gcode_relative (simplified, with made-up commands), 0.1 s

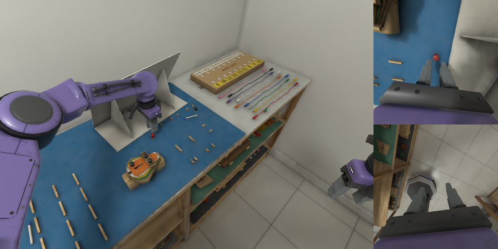R 357 -401 146, 0 0 -100, -17 -99 0, 50. L 639 180 69, 0 0 -100, 70 71 0, 23. Base. Camera 130 5 623, 69 4 -72, 6 -100 0

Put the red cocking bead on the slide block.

T2 G91 G1 X-0.9 Y1.4 Z-8.8
